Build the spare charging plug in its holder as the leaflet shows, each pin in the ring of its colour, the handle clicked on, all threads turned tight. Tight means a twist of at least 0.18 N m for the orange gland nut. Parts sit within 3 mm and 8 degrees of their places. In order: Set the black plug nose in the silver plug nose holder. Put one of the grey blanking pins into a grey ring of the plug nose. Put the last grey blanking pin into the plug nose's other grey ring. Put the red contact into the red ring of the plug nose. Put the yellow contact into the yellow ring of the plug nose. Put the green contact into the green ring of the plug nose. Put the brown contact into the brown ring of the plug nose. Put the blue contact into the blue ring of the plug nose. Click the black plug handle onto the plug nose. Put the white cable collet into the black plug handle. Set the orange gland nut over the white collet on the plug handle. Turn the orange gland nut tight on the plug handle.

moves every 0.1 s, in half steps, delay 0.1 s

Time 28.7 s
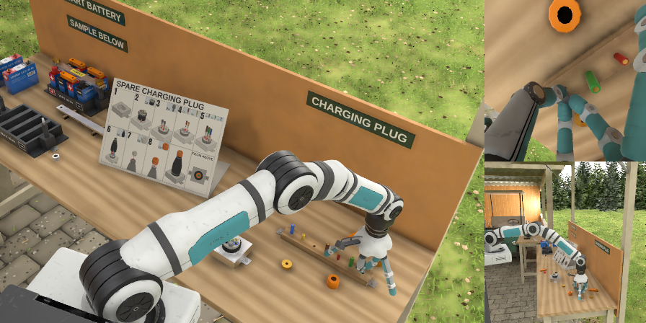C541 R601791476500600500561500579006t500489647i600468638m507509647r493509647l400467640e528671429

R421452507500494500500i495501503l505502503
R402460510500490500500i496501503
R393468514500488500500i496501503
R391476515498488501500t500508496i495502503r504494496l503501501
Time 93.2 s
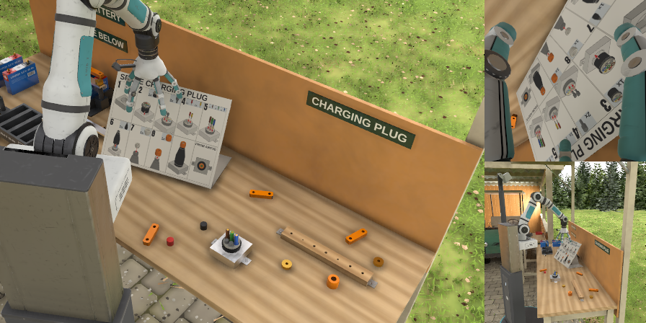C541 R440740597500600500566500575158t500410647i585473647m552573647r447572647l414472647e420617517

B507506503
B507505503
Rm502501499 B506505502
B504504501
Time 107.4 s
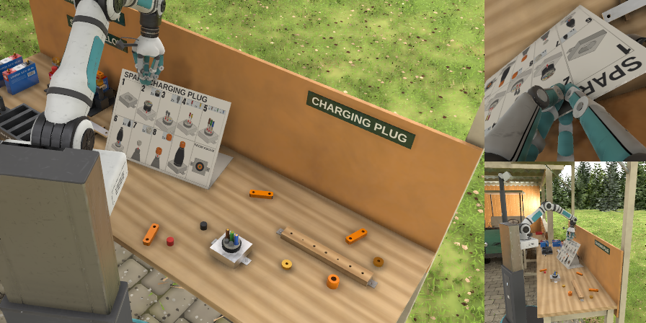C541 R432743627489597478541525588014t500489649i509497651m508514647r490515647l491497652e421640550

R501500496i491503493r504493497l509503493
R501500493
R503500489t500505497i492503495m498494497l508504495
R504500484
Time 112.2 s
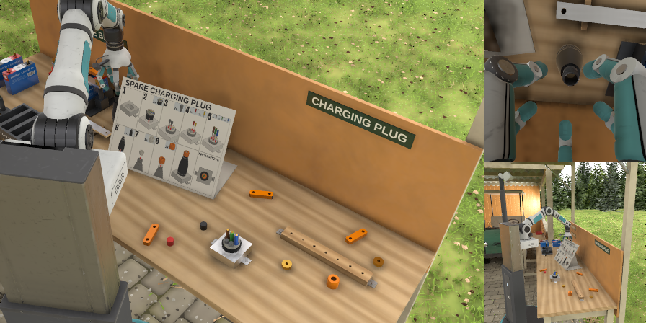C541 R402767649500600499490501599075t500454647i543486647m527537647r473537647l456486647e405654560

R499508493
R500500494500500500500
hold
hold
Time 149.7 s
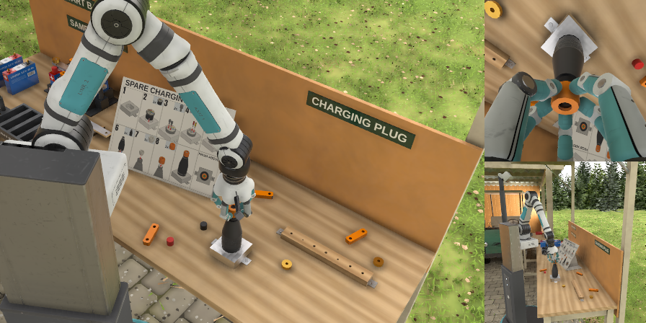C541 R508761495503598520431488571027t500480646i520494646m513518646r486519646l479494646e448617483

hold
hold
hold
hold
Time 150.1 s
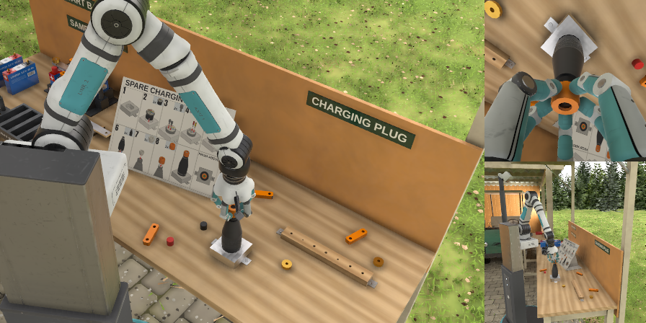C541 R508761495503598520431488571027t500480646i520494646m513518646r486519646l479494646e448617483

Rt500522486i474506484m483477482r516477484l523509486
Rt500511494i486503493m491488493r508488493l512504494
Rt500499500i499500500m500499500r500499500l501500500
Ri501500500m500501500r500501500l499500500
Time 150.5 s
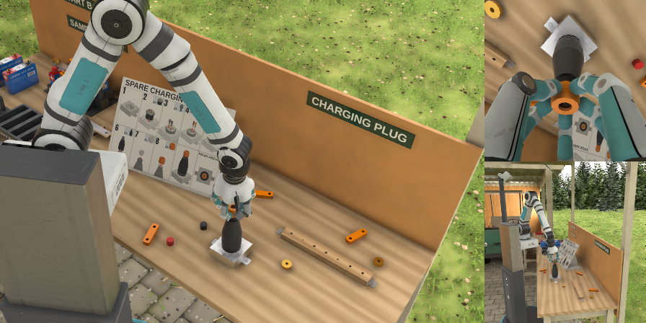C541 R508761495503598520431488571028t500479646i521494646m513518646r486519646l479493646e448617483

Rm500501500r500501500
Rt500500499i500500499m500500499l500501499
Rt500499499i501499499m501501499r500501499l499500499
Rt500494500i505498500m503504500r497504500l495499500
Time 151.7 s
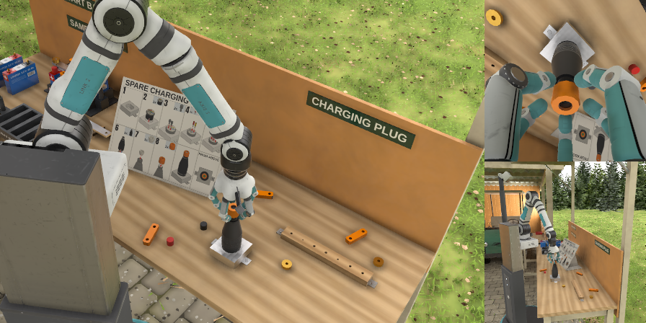C541 R508762495501600508431495572046t500469646i530490647m518525646r481526646l470490646e448617486

R499500501492468500500t500505498i492503497m495494497r504494497l508502497
R499498499499442499500t500500501i499501500m500499500r500499500l501500500
R499498499500418500500t500500501i498501500m499499500r501499500l502500500
R497498500500418500500t500507497i489503495m494492496r506491496l510503496
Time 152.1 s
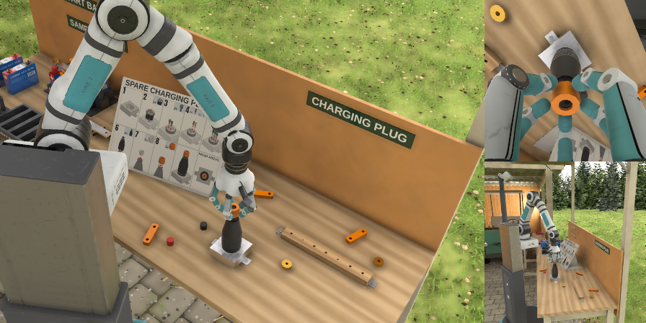C541 R508762496500600500412500547041t500470646i526492646m516522645r483523645l474491646e448617488

R499498501500436500500t500501500i502499501m500501501r500501501l499500501
R500498500500462500500m502503502
R500500500500484500500i506498502m504505503r497505503l494499502
Rm502502501r499502501l497499501
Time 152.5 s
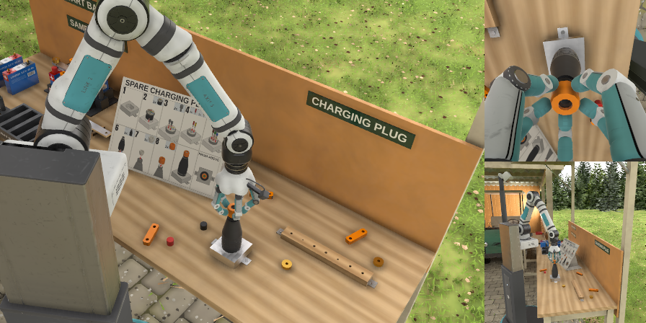C541 R508761496500600500400500509038t500472646i525492646m515521646r484522646l475492646e448617488

Ri499500500l500500501
Rt500503500i496501500m498497500r502497500l504501500
Rt500504500i495502500m497496500r503495500l506502500
Rt500504500i495502500m497496500l506502499
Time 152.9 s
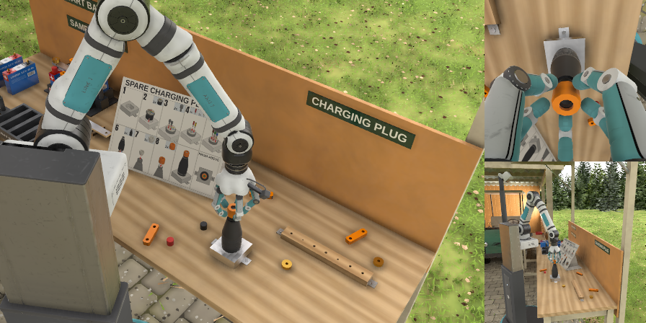C541 R508762496500600500400500508038t500473646i526492647m516522647r484522647l474492647e448617488

Rt500504501i495502500m497496500r503495500l506502500
Rt500504500i495502500m497496500r503495500l505502500
Rt500505500i500500499m500499500r501499500l500500499
Rt500505497i492503496m495494496r505494496l508502496
Rt500512493i481506489m488484489r512484489l519506489
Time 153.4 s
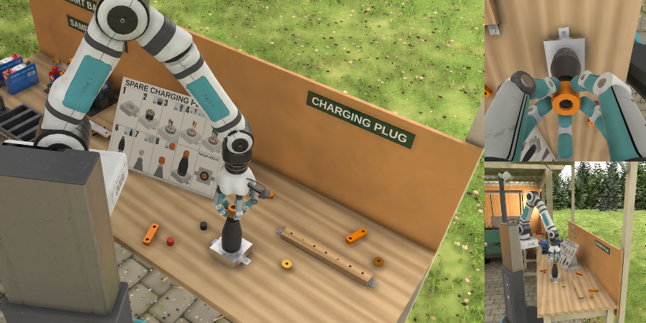C541 R508762496500600500400500508030t500478647i523493647m514519648r486519648l478493647e448617488

Rt500519488i471509482m483476482r517476481l528509482
Rt500520488i470510480m482475480r518475480l529510480
R497496500500512500500i471510481m482475481l528510481
R497496500500534500500
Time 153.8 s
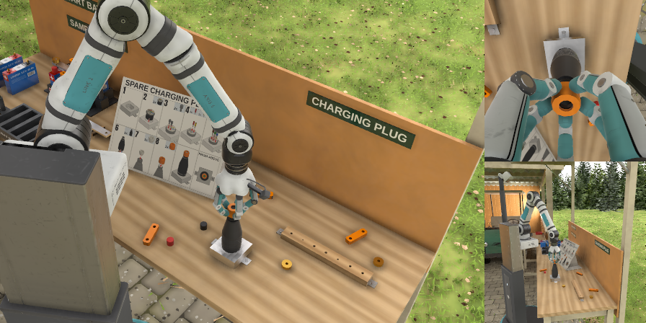C541 R508762496500600500400500509027t500479646i521493646m513518646r488517646l480493646e448617488

R499498501500562500500m483475481l528511481
R500498500500586500500i472511481
R500498500500600500500
R499498499500604500500
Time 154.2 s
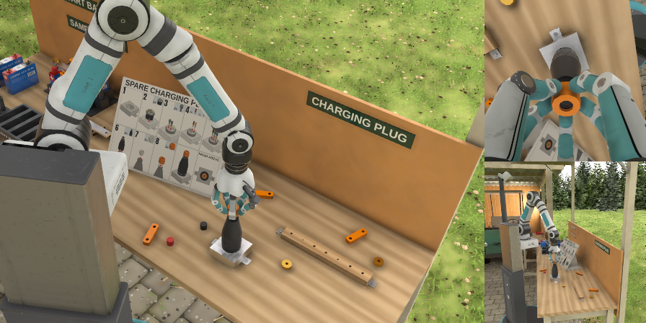C541 R508762496500600500417500556027t500479646i521493646m513518646r488518646l480494646e448617488

R497498500500604500500
R499498501500604500500
R499498501500606500500
R499498501500606500500t500519489i472512481r516474480
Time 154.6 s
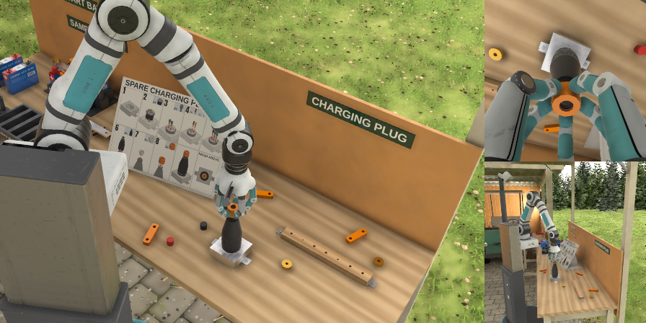C541 R508762496500600500481500598027t500479646i521493646m513518646r488518646l481494646e448617488

R497498500500606500500
R499498499500604500500
R500498500500604500500
R499498501500606500500
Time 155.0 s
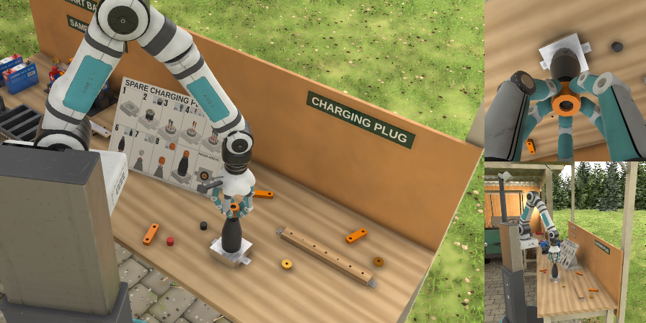C541 R508762496500600500548500588027t500479646i521493646m513518646r488518646l481493646e448617488

R499498501500606500500
R499498501500604500500
R500498500500604500500
R499498499500606500500
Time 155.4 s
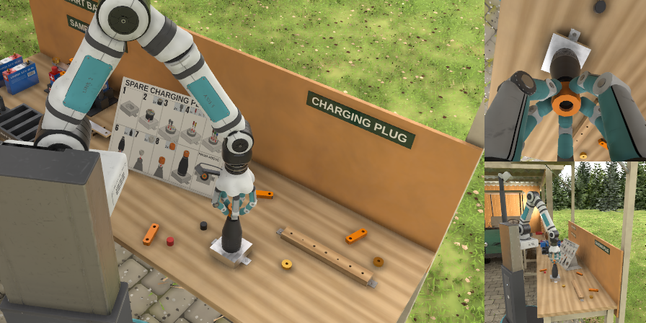C541 R508762496500600500598500520027t500479646i521493646m513518646r488517646l481493646e448618488

R499498499500606500500
R497496500500604500500
R499496501500604500500
R499498501500606500500i472512481l527512481
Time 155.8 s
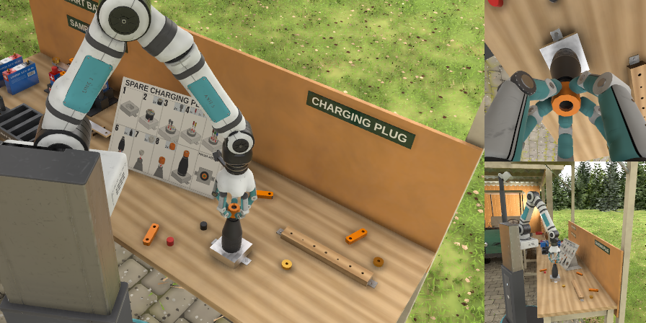C541 R508762496499600500588500453027t500479646i521493646m513518646r488517646l481493646e448618488

R500498500500606500500
R499498499500606500500
R497498500501604499500
R497498500500604500500
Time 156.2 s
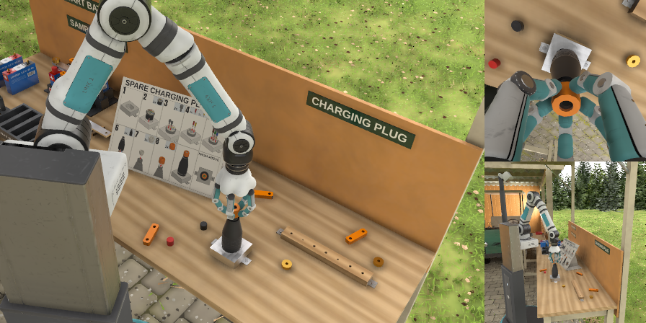C541 R509762496499600500529500404027t500479646i521493646m513518646r488518646l480494646e449618488

R499498501500606500500
R500498500499606499500
R497498500499604499500
R497498500500604500500
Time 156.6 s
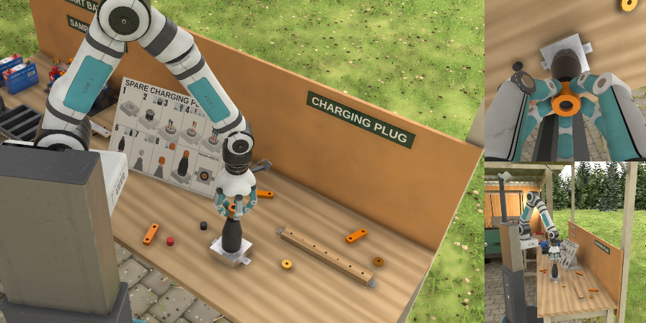C541 R508762496500600500445500417027t500479646i521493646m513518646r488518646l480494646e448618488

R499496501500592500500i472513481
R500496500500570500500
R500498500500542500500
R497498500500518500500
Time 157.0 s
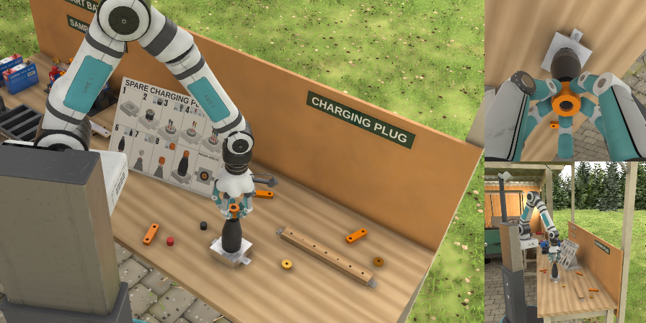C541 R508762496500600500407500463027t500479646i521493646m513518646r488518646l480494646e449618488

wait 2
Rt500518490i473512482m484475482r515474481l526512483
Rt500509496i487507493m492487493r508487493l513506493
Rt500499500i499500500m500499500r501500500l501500500
Ri501500500m500501500r500501500l499500500
R500498500m500500499
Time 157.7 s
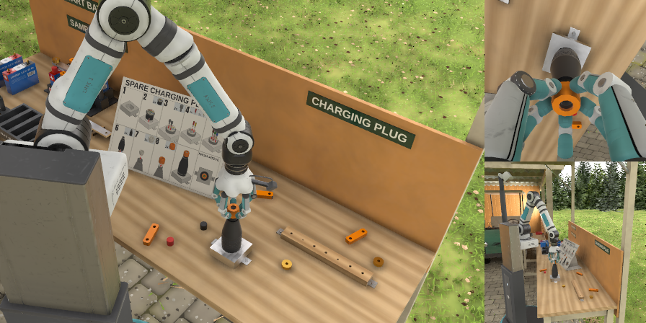C541 R508762496500600500406500467029t500478646i522493647m513519647r487518647l480493647e448618488

Rt500500499i500500499m500500499r500500499l500500499
Rt500499499i501500499m500500499r499500499l499500499
Rt500495499i504499499m503503499r497504499l495499499
Rt500494501i505499500m503504500r496505500l494498500
Rt500496501i503499500r497503500
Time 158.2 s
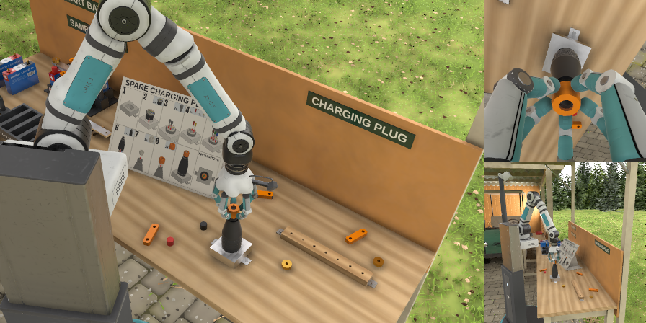C541 R508762496500600500406500467034t500475645i524492646m515521646r486520646l477492646e449618488

Rm501501500
R497498500501486499500
R497498500501466499500
R499498499500440500500
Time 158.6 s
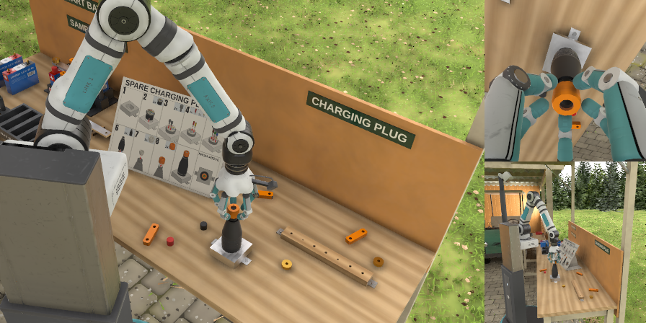C541 R508762496500600500407500463041t500472646i527491646m517524646r483523646l472491646e448618488

R500500500500414500500
R500500500500400500500
R499498501500396500500
R497498500500394500500
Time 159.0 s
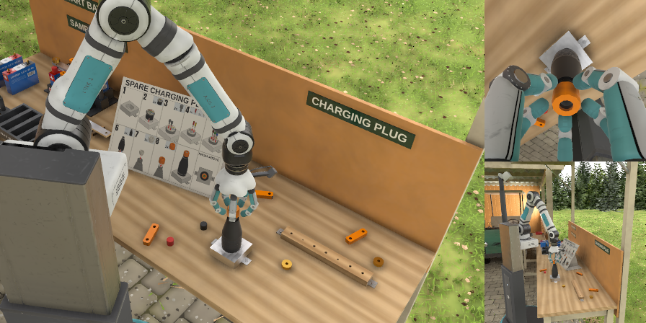C541 R508762496500600500451500413041t500471646i527491646m517523646r483523646l472491646e448618488

R497498500500394500500
R500500500500396500500
R500500500500396500500
R500498500500396500500
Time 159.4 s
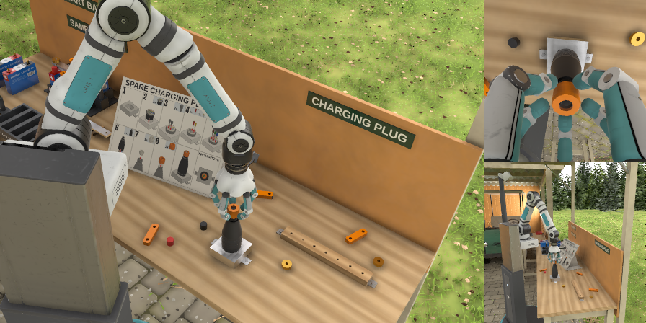C541 R508762496499600500527500404041t500471646i527491646m517523646r483523646l472491646e449618488

R497498500500396500500
R497498500500394500500
R497498500500394500500
R500500500500396500500
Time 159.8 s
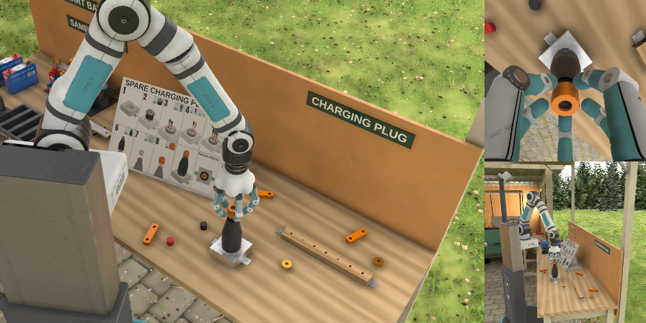C541 R508762496500600499587500451041t500471646i527491646m517523646r483523646l472491646e448617488

R500500500500396500500
R500498500500394500500
R497498500500394500500
R497500500500396500500
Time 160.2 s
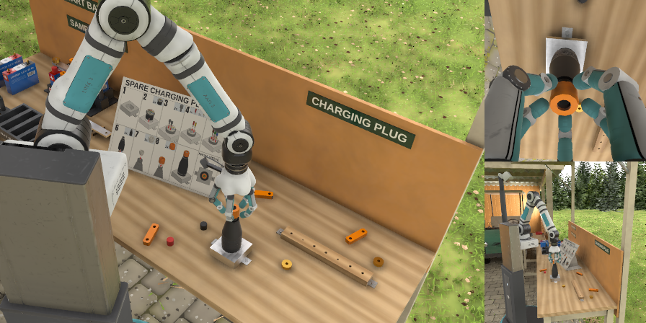C541 R509762496500600499596500527041t500471646i527491646m517523646r483523646l472491646e448617488

R497500500500396500500
R500498500500396500500
R500498500500396500500
R497498500500394500500
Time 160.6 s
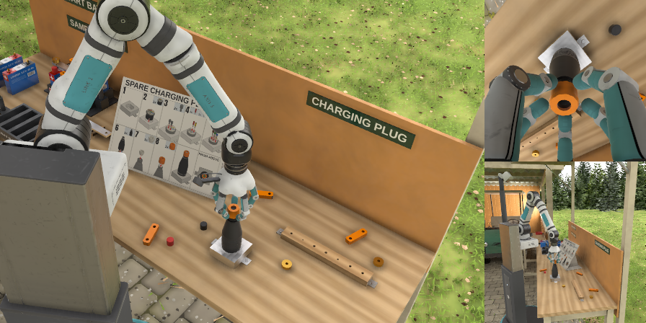C541 R509762496501600500550500587041t500471646i527491646m517523646r483523646l472491646e448617488

R497500500500394500500
R500498500500396500500
R500498500500396500500
R497498500500396500500
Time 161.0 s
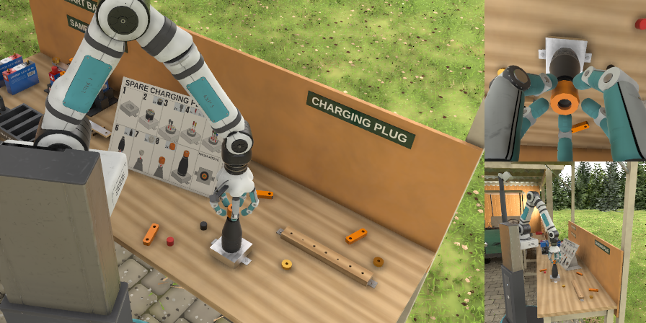C541 R508762496500600500474500597041t500471646i527491646m517523646r483523646l472491646e448617488

R497500500500396500500
R500500500500394500500
R500498500500394500500
R499498501500410500500
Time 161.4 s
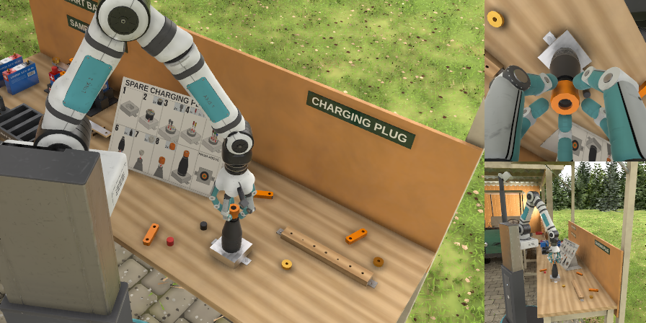C541 R508762496500600500413500550041t500471646i527491646m517523646r483523646l472491646e448618488

R497498500501432499500
R499500499501458499500
R499500499499482499500
hold
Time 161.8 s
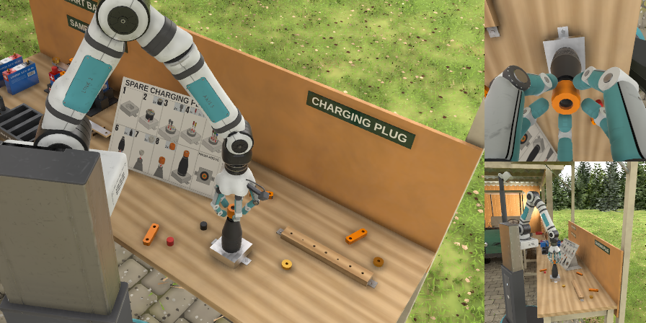C541 R508762496500600501400500508041t500471646i527491646m517523646r483523646l472491646e448618488

R499498501500500500500m501501500
Rt500503500i497501500m498498500r502498500l503501500
Rt500504500i496501500m498497500r503497500l504502500
Rt500504500r503497500l504502500
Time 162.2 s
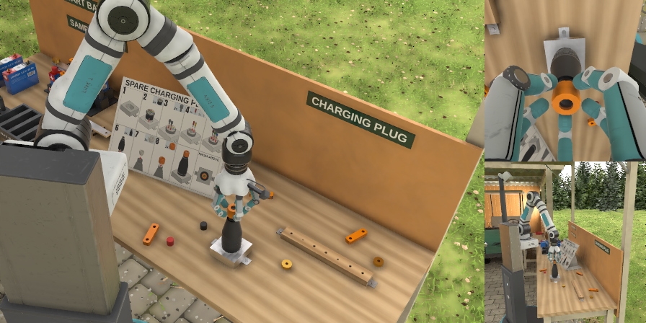C541 R508762496500600500400500507039t500473646i526492646m517523646r484523646l473491647e448617488

Rt500504500i496501500m498497500r503496500l505502500
Rt500504500i496501500m498497500r502496500l505501500
Rt500504500i496501500m498497500r502496500l505501500
Rt500501500i499500500m500500501r500499500l501500500
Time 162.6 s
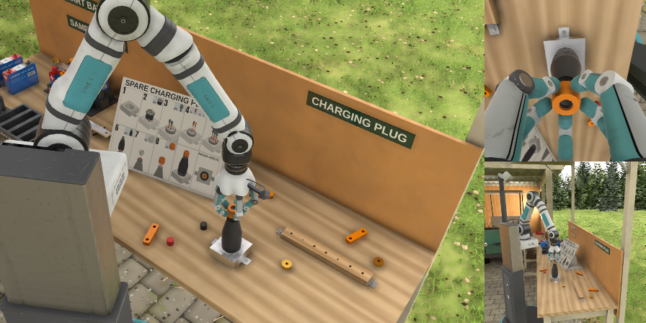C541 R508762496500600500400500507031t500477647i523492647m515520646r486519647l478493647e448617488

Rt500508496i488504494m493490495r507490494l512504494
Rt500516491i478507486m486481487r514481486l522507486
Rt500521487i472509481m483476481r517476481l528509480
R499498501500514500500t500514493i481507489m489484489r512484489l519506489
R500498500500534500500t500513493l519505489
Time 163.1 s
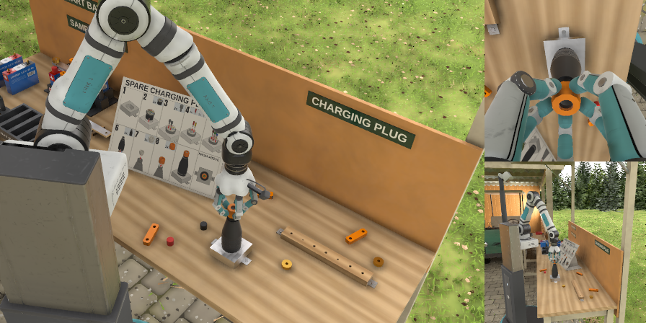C541 R508762496500600500400500509027t500479646i521493646m513518646r488517646l480495646e448618488

R499498499500560500500l519504489
R497498500500586500500
R499498501500600500500
R499498501500604500500t500515491i478508487m487482487r513481487l522505487
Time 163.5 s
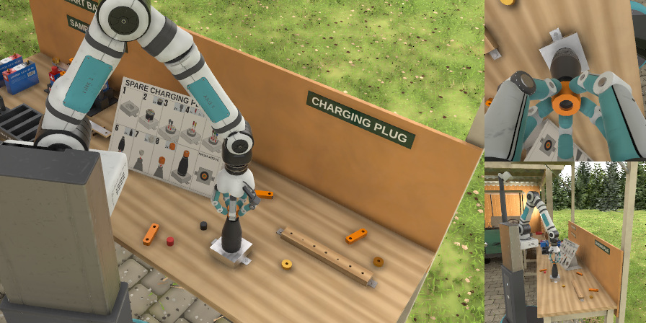C541 R508762496500600500412500548027t500479646i521493646m513519646r488518646l480495646e448618488

R499498499500606500500t500517490i476509485m486479485r514479485l524505485
R499498499500606500500t500519489i474510483m484477483r516477483l527506483
R499498501500606500500
R499498501500604500500
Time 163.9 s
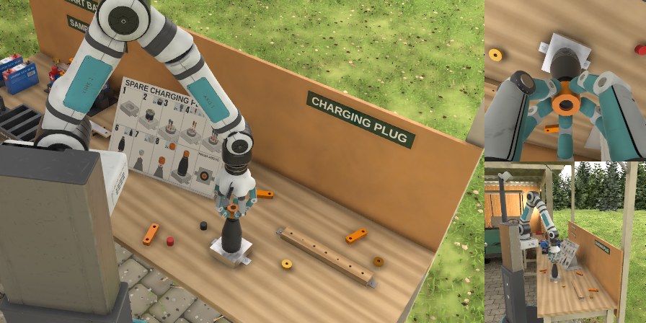C541 R508762496500600500481500598027t500479646i521493646m513518646r488517646l480494646e448618488

R499498501500604500500
R499498501500606500500
R499498501500606500500
R499498499500604500500
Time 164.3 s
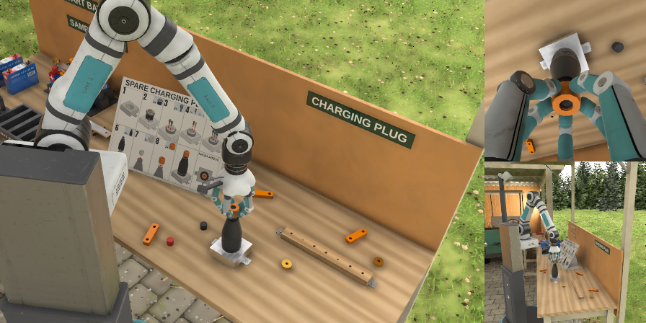C541 R508762496500600500556500583027t500479646i521493646m513518646r488517646l480494646e449618488

R499498499500604500500
R499498501500606500500
R499498501500606500500
R500498500500604500500i474511483r515477483l527505483
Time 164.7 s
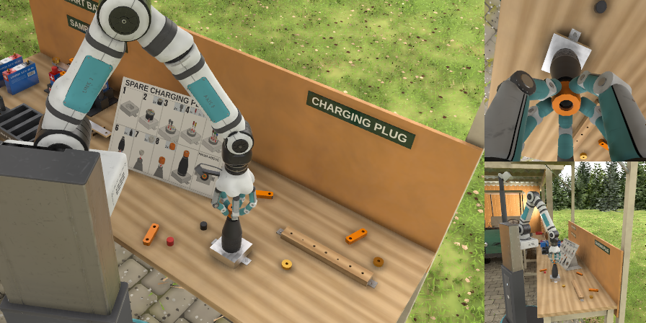C541 R508762496500600499598500519027t500479646i521493646m513518646r488517646l480494646e449618488

R500498500500604500500
R497498500500606500500
R497498500500606500500
R499498499501606499500
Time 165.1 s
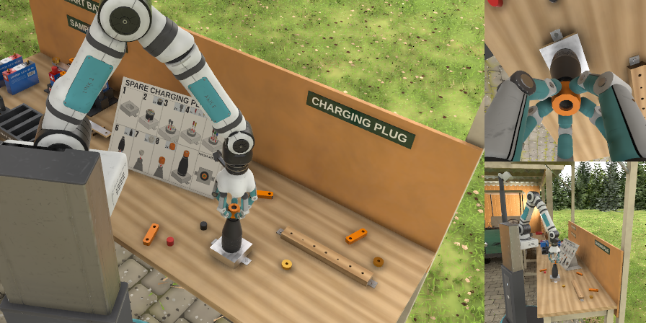C541 R508762496499600500583500444027t500479646i521493646m513518646r488517646l480494646e449618488

R500498500501604499500
R499498501500604500500
R499498501500606500500
R499498501500606500500
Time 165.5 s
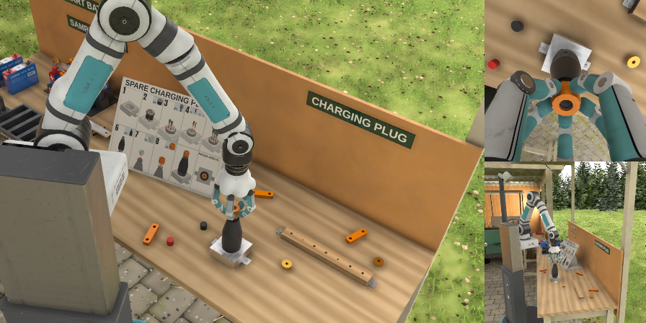C541 R508763496500600500529500404027t500479646i521493646m513518646r488517646l480494646e449618488

R497498500500604500500
R499498499500604500500
R499496499500606500500
R499496501500606500500
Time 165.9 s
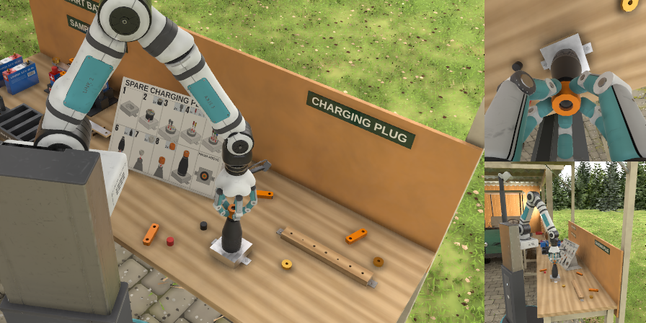C541 R508763496500600500453500412027t500479646i521493646m513518646r488517646l480494646e449618488

R499498501500590500500
R499498501500568500500m485476482r516478483l527504483
R499498499500542500500
R499498499500518500500t500516491i478510486m488480486r513481487l523503487
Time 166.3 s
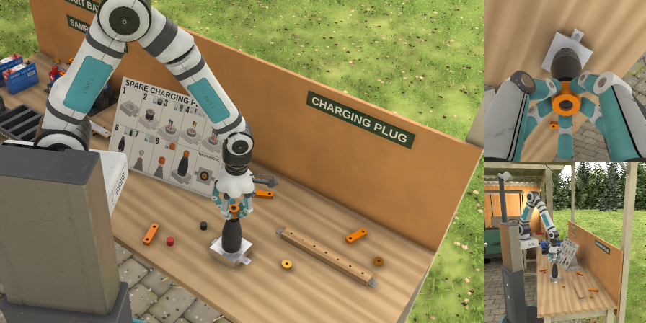C541 R508763496500600501407500463027t500479646i521493646m513518646r488517646l480494646e449618488

Rt500513493i482509489m490483489r511485490l519502490
hold
R499498501i482508490m491484490r510485491
Rt500506497i491504496m495492496r505493496l509501496
Rt500501500i499500500m499500500r501500500l500501500
Rt500499500i501500500m500501500r500501500l499500500
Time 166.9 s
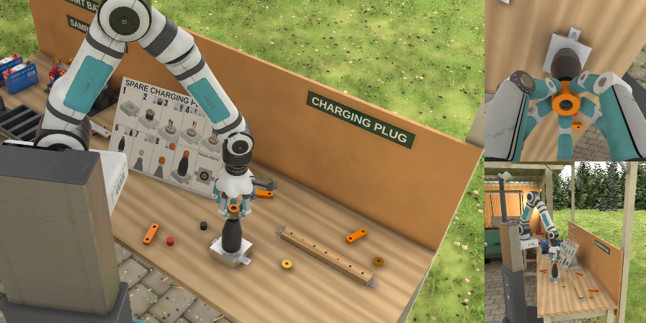C541 R508762496500600501406500466030t500477646i522492646m514520646r487518646l479494647e449618488

hold
Rt500499499m500500499r500500499l500499499
Rt500499499i501500499m501500499r499501499l499499499
Rt500496499i504499499m502503499r498503499l497498499
Rt500497500m503503500r498503500
Ri502499500m502502500r499502500l498499500
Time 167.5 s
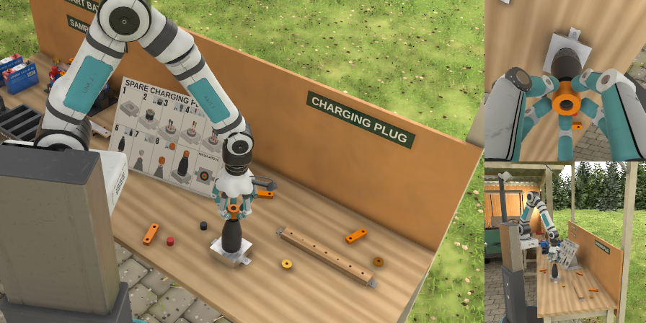C541 R508762496500600501406500466037t500473645i526491645m516522645r485521645l476492645e449618488

Rt500499501i501500501r499501501l497499501
R497498500499488499500t500499501i501500501m500500501r499501501
R497498500499466499500t500499501
R499498501500438500500r499501500
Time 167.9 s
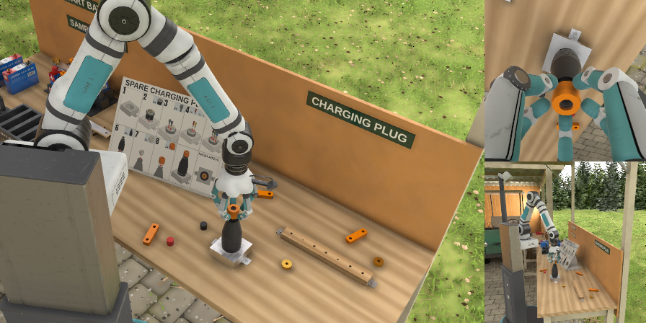C541 R508762496500600500410500456040t500472646i527491646m517523646r484522646l473491646e448618488

R500498500501414501500t500499500r499501500
R499500499500400500500
R499500499500396500500
R499498501500396500500
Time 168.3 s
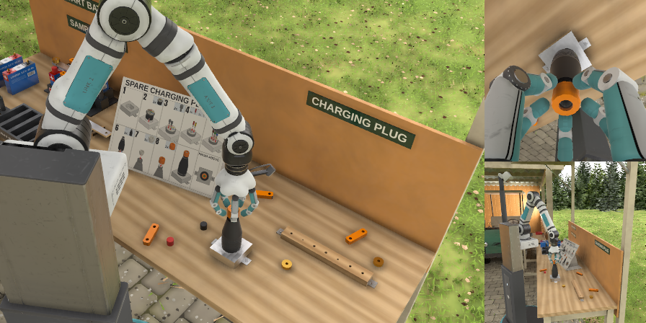C541 R508762496500600500460500408041t500471647i527491646m517523647r483523646l473491646e449618488

R499498501500396500500
R499498501500394500500
R499500499500394500500
R499500499500396500500
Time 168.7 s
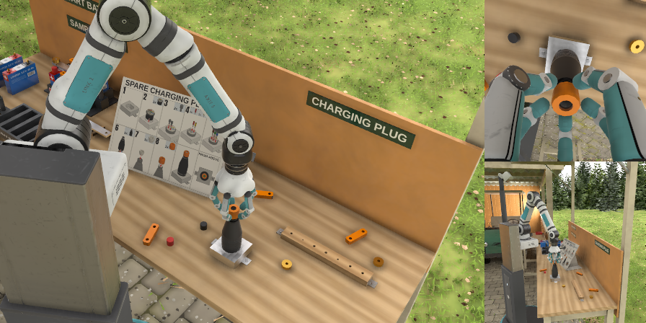C541 R508762496500600500537500407041t500471647i527491646m517523647r483523646l473491646e449618488

R499498499500396500500
R499498501500396500500
R499498501500396500500
R499500501500394500500
